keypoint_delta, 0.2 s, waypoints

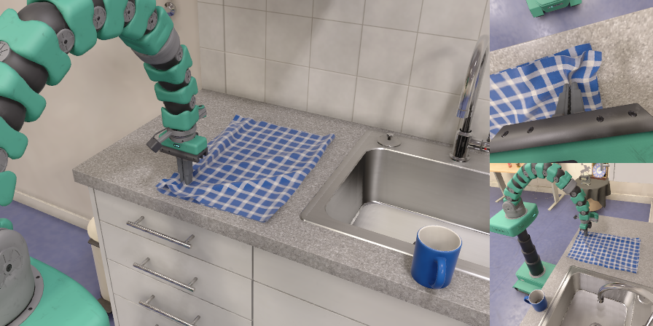R -151 697 1092, 1 100 2, -87 0 50, 2. Camera 713, 0 51 86, 100 1 0

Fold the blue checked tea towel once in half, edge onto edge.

R501503499496501501504501497
